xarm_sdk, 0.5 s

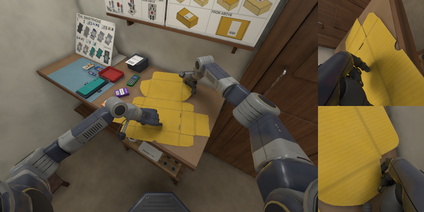R 706 -192 21, -21 -14 -97, 93 27 -24, 30, tips 16 16 107, 16 79 108, 6 44 74, -10 40 66, -21 39 60. L 471 37 15, 38 -7 -92, 14 99 -1, 53, tips 9 0 125, 13 -94 126, 6 -44 68, -10 -41 61, -21 -40 55. Base. Head 0 50. Camera 114 4 586, 64 0 -77, 0 -100 0
right.set_servo_cartesian([706.1, -191.6, 20.9, -166.1, 4.6, 107.1])
right.set_gripper_position(264)
right.move_thumb(16.2, 16.5, 106.7)
right.move_index(15.8, 79.0, 107.5)
right.move_middle(6.2, 43.6, 74.4)
right.move_ring(-9.9, 40.0, 66.1)
right.move_little(-21.5, 39.2, 59.7)
left.set_servo_cartesian([470.6, 37.3, 14.9, -179.2, 22.5, 172.4])
left.set_gripper_position(472)
left.move_thumb(9.2, -0.3, 124.7)
left.move_index(12.6, -93.5, 126.0)
left.move_middle(6.4, -43.7, 68.4)
left.move_ring(-9.6, -41.1, 60.6)
left.move_little(-21.4, -39.9, 55.1)
base.move(0.0, 0.0, 0.0)
head.move(-0.1, 49.9)

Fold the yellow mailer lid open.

right.set_servo_cartesian([664.3, -181.1, 101.4, -166.5, 0.1, 110.3])
right.set_gripper_position(247)
right.move_thumb(16.2, 16.2, 106.6)
right.move_index(16.5, 75.1, 107.4)
right.move_middle(6.1, 43.4, 74.3)
right.move_ring(-10.0, 40.0, 65.4)
right.move_little(-21.2, 39.3, 59.0)
left.set_servo_cartesian([471.7, 38.7, 4.7, -179.5, 21.7, 172.3])
left.set_gripper_position(528)
left.move_thumb(15.2, 3.6, 124.8)
left.move_index(14.7, -97.4, 126.0)
left.move_middle(6.4, -43.6, 71.4)
left.move_ring(-9.5, -40.2, 63.6)
left.move_little(-21.1, -39.6, 57.8)
base.move(-0.1, 0.0, 0.0)
